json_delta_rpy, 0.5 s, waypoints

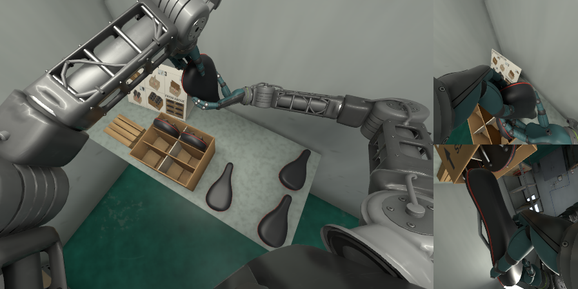R 578 -196 453, 77 46 45, -35 89 -30, 96, tips 16 -13 122, 22 106 123, 4 110 123, -12 108 121. L 580 -171 535, -10 -31 -95, -93 -30 20, 29, tips 15 -22 124, 24 -66 126, 6 -66 125, -10 -40 63. Base. Head -30 68. Camera 209 -29 897, 32 -19 -93, -50 -86 0

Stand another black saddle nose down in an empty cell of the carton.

{"right": {"position": {"x": -19.8, "y": -7.4, "z": -1.3}, "rotation": {"roll": -0.1, "pitch": 0.1, "yaw": 0.0}, "thumb": {"thumb_x": 0.1, "thumb_y": -10.0, "thumb_z": -4.2}, "index": {"index_x": -0.1, "index_y": 12.3, "index_z": -7.7}, "middle": {"middle_x": 0.0, "middle_y": 10.3, "middle_z": -6.6}, "ring": {"ring_x": 0.0, "ring_y": 8.2, "ring_z": -5.2}}, "left": {"position": {"x": 0.1, "y": 2.2, "z": 0.4}, "rotation": {"roll": 0.3, "pitch": -0.1, "yaw": -1.1}, "grip": 0.15, "thumb": {"thumb_x": 3.9, "thumb_y": -40.2, "thumb_z": -15.8}, "index": {"index_x": -3.2, "index_y": 20.4, "index_z": -7.5}, "middle": {"middle_x": -1.0, "middle_y": 20.4, "middle_z": -8.6}, "ring": {"ring_x": 0.0, "ring_y": 0.0, "ring_z": -4.2}}, "base": {"forward": 0.1, "left": 0.2, "turn_left": 0.0}, "head": {"pan": -0.2, "tilt": 0.0}}
